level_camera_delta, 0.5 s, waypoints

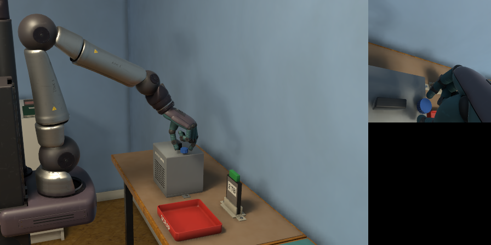R 5 487 1334, -1 100 0, 100 1 -8, 18, tips 15 24 124, 15 69 125, 7 44 74, -10 40 66, -22 39 60. Camera 1493, 0 29 96, 100 -1 0

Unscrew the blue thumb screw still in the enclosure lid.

R502501500500631500500t501500500i500500500m500500500r500500500l500500500
